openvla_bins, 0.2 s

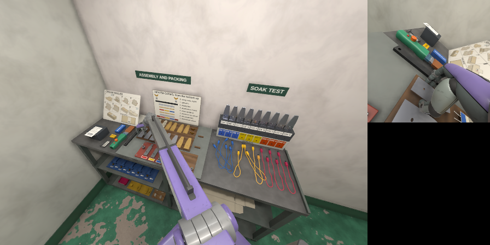R -371 98 1132, -4 78 63, -95 -23 22, 43, tips 15 18 122, 24 76 123, 6 77 123, -9 31 78, -19 33 70. Base. Camera 1616, 0 -78 -62

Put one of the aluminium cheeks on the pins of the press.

128 128 128 128 128 128 66 129 130 127 128 127 128 128 127 128 128 128 128 128 127 127 128 128 128
